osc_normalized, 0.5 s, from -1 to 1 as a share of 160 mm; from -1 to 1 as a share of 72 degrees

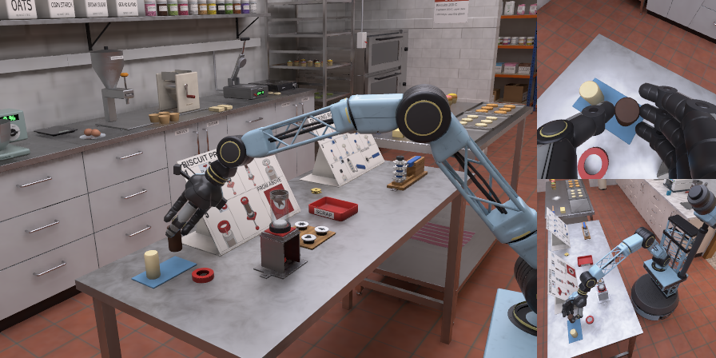R 968 234 123, 61 23 -76, 35 -94 0, 32, tips 0 -28 175, 30 25 178, 0 28 178, -30 25 177. Base. Camera 124 1245 661, 46 -84 -30, -88 -47 -3

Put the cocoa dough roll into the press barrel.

[-0.408, -0.195, 0.547, -0.004, 0.000, -0.029, 0.77, 0.000, 0.000, 0.000, 0.000, 0.000, 0.000, 0.000, 0.000, 0.000, 0.000, 0.000, 0.000, 0.000, 0.000, 0.000]
